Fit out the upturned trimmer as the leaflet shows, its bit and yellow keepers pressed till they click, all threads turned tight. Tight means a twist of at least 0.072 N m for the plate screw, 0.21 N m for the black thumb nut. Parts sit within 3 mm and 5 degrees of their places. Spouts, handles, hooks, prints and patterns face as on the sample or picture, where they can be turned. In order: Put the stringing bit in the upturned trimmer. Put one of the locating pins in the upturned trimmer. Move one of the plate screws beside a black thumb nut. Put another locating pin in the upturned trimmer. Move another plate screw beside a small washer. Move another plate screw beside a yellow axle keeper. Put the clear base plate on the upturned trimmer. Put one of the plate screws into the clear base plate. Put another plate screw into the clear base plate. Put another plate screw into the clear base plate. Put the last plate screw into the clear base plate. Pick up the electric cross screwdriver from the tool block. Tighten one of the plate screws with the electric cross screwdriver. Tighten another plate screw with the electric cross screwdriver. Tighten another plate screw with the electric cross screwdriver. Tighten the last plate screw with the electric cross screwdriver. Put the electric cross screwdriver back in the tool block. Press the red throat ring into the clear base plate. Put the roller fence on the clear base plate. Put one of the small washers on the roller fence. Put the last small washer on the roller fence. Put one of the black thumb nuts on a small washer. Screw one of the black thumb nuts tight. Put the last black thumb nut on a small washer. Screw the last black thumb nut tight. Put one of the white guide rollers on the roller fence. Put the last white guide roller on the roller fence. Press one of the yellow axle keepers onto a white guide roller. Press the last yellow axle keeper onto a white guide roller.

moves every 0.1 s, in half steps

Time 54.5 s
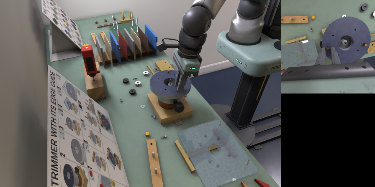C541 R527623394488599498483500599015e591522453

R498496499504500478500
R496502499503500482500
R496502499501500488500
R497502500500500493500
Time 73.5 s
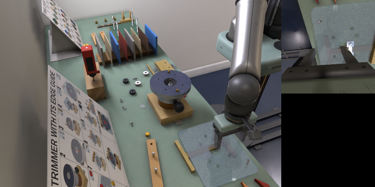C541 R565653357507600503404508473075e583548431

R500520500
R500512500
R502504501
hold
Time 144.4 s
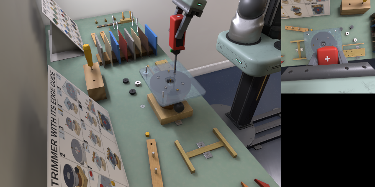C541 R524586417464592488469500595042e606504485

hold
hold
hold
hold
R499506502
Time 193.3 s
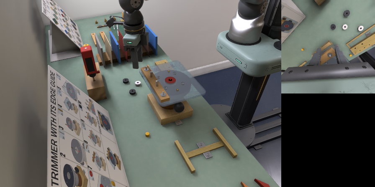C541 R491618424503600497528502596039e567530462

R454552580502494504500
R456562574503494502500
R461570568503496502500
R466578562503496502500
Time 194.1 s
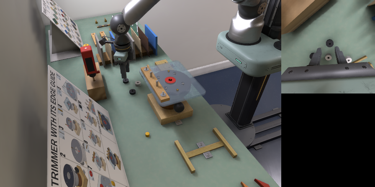C541 R476649450500600500521500598039e551542468

R492536514
R496520505
hold
hold
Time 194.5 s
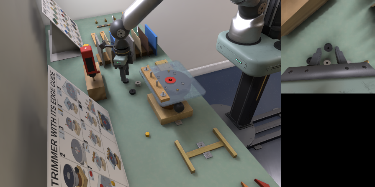C541 R475653451500600500521500598039e549545468

hold
hold
R502516501
R502532501
R500530500
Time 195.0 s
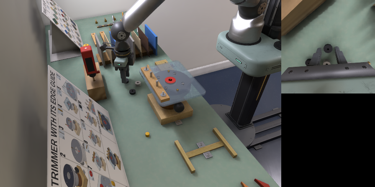C541 R476657451500600500521500598039e548546468

R500516500
R500506500
R500502500
hold
hold
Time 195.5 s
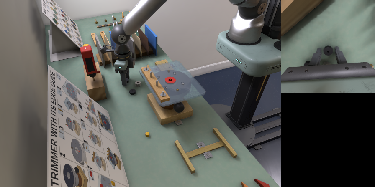C541 R476659451500600500521500598039e547548468

R500500500500500500461
hold
hold
hold
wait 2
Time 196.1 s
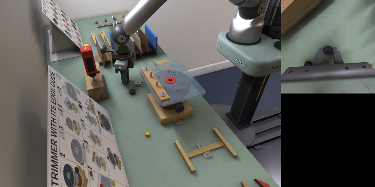C541 R476659451500600500521500598027e547548468

R502476497
R506448492500496500500
R512422487500486500500
R515408481501476498500
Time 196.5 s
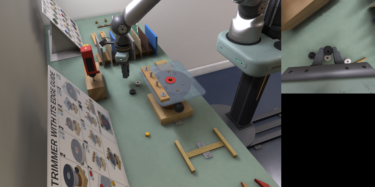C541 R477646449500600500514500599027e551542469

R519400475501470498500
R522400471500468500500
R528402466500468500500
R533410457500468500500
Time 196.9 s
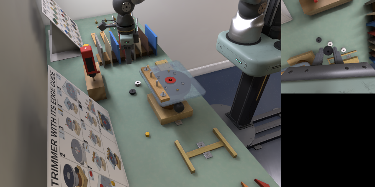C541 R483624442499600500489500599027e560531471

R541422446500468500500
R550436438501470498500
R556458430501470498500
R557480428500474500500
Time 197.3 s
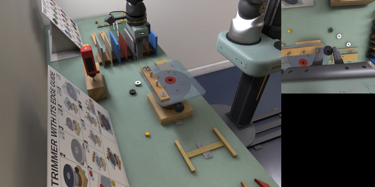C541 R494612428500600500466499594027e569524469

R545504444498482499500
R529520462498490499500
R512524481
R505518494
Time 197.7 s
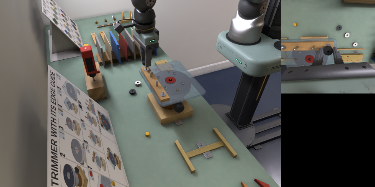C541 R500615420500600500460500592027e571524466

R500510500
hold
hold
R500502500
R500504500
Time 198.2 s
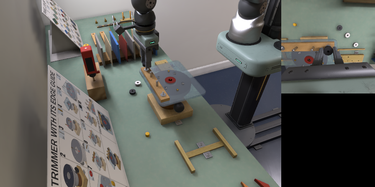C541 R500616421500600500460500592027e571524466

R502508501
R500512500
R500512500e500506490
R500510500
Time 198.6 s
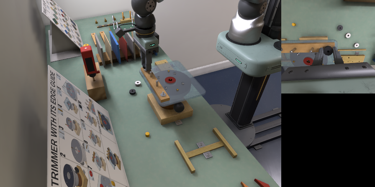C541 R500619421500600500460500592027e571525465

hold
R500502500
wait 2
R500502500500500500510
R500502500500500500504
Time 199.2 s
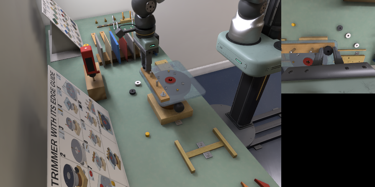C541 R500619421500600500460500592037e571525465

hold
hold
hold
hold
R486498495
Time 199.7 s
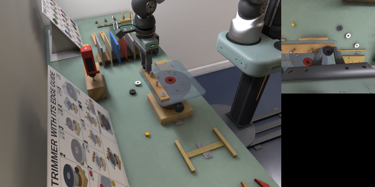C541 R500619421500600500460500592031e571525465

R476498489
R482502487
R502500491
R531500506
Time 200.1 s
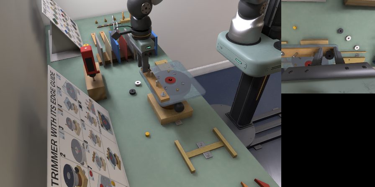C541 R497619418500600500460500592031e569528463

R548500519
R534500521
R503500515
R470500500
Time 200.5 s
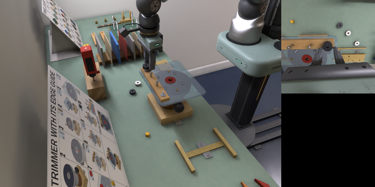C541 R503619423500600500460500592031e573523466

R453500482
R465500481
R497500485
R531500499
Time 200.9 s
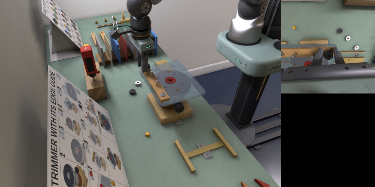C541 R497619419500600500460500592031e569528463

R548500516
R535500519
R505500516
R469500501
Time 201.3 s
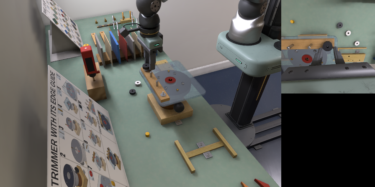C541 R503619423500600500460500592031e573523466

R453500482
R465502481
R495502486
R530498500
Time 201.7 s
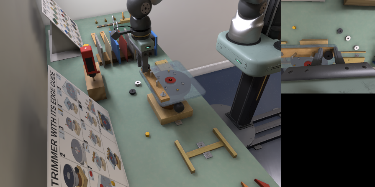C541 R497619419500600500460500592031e568528464

R548500516
R535500519
R505498514
R469500501
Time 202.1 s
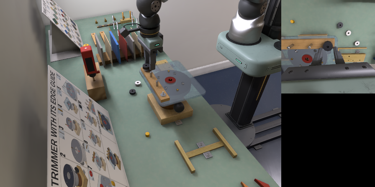C541 R503619422500600500460500592031e573523466

R452500484
R465502481
R497502485
R531498499
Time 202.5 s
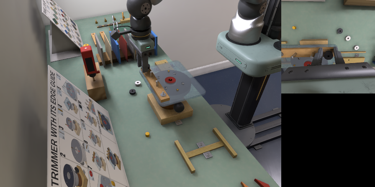C541 R497620419500600500460500592031e568528464

R548500516
R535500519
R503500515
R469500501
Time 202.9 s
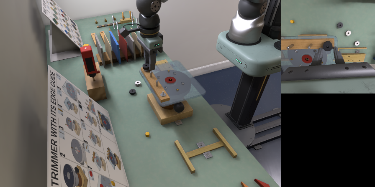C541 R503620422500600500460500592031e573523466

R453500482
R465500481
R495502486
R531500499
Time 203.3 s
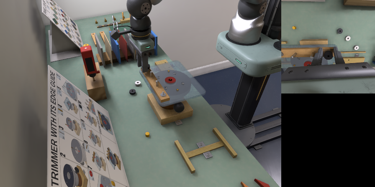C541 R497620419500600500460500592031e568528464

R548500516
R535500519
R503498515
R469500501
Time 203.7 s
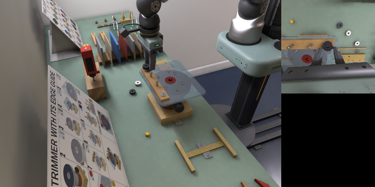C541 R503620422500600500460500592031e573523466

R455500483
R465502481
R495502484
R531498499
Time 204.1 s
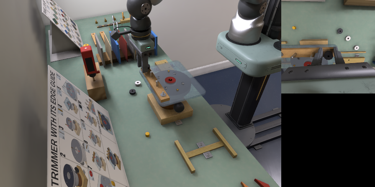C541 R497620419500600500460500592031e568528464

R548500516
R535500519
R506500515
R470500500
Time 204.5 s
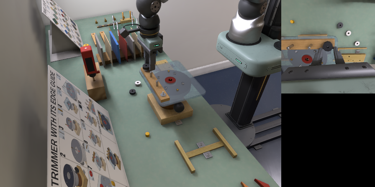C541 R503620422500600500460500592031e573523466

R452500484
R465500481
R497500485
R533500500
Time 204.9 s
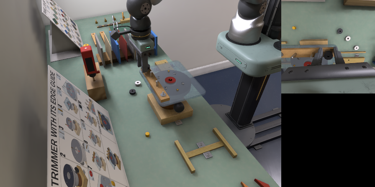C541 R497620419500600500460500592031e568528464

R548500516
R535500519
R503500515
R469500501
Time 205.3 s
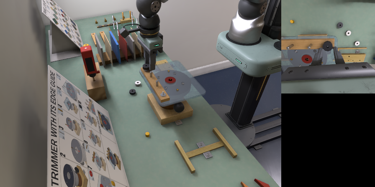C541 R503620422500600500460500592031e572523466

R455500486
R476502489
R510502500
R519500502
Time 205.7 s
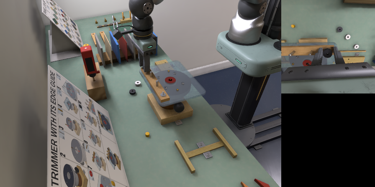C541 R499620421500600500460500592031e570526465

hold
hold
hold
R486500495
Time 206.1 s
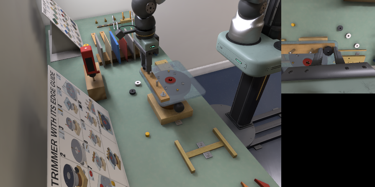C541 R500620421500600500460500592031e570526465

R476500489
R484500488
R502498491
R529500505
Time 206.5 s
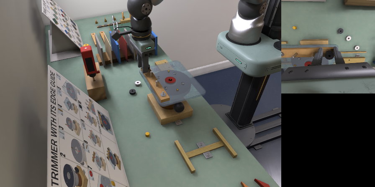C541 R497620419500600500460500592031e568528464

R548502519
R537500521
R503498515
R469500501
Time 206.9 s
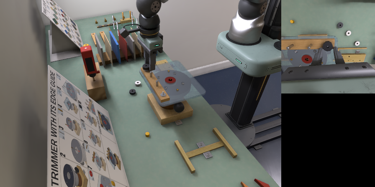C541 R503620422500600500460500592031e572523467

R455500483
R465502481
R495502484
R531498499
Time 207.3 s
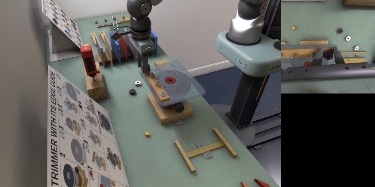C541 R497620419500600500460500592031e568528464

R548500516
R534500521
R505498514
R470500500
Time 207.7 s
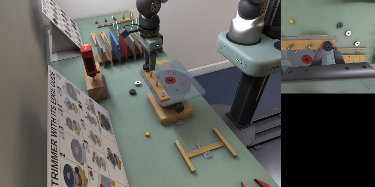C541 R503620422500600500460500592031e572523467

R454500485
R465502481
R495502484
R531500499
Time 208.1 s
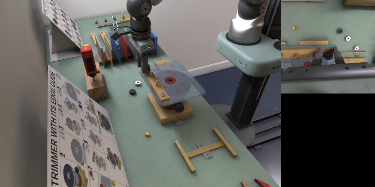C541 R497620419500600500460500592031e568528464

R548500516
R535500519
R506498515
R472500501
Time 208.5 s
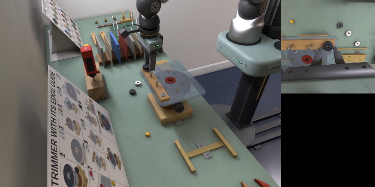C541 R503620422500600500460500592031e572523467

R452500484
R465502481
R497502485
R531498499e524484495
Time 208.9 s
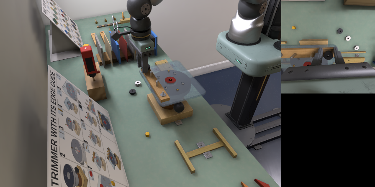C541 R497620419500600500460500592031e568528464

R548500516e537468508
R535500519
R506500515
R469500501
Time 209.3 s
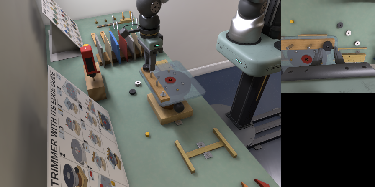C541 R503620422500600500460500592031e573523466

R454500485
R476500489
R510500500
R519500502
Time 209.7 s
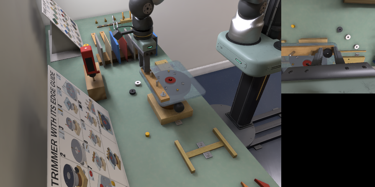C541 R499620421500600500460500592031e570526464

R507500500
hold
hold
R500500500500500500469
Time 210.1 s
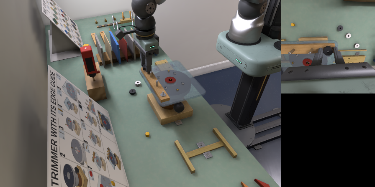C541 R500620421500600500460500592031e571526464

hold
hold
hold
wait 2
R500500500500520500500
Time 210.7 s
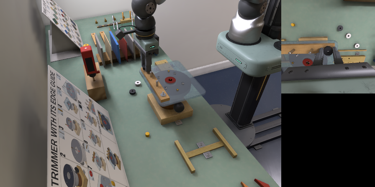C541 R500620421500600500462500593025e571526464

R500500500500542500500
R500500500500550500500
R500500500500548500500
R500500500500534500500
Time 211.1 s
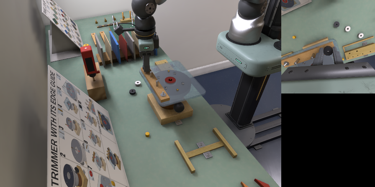C541 R500620421500600500497500600025e572526462

R500500500500522500500
R500500500500516500500
R500500500500516500500
R500500500500516500500
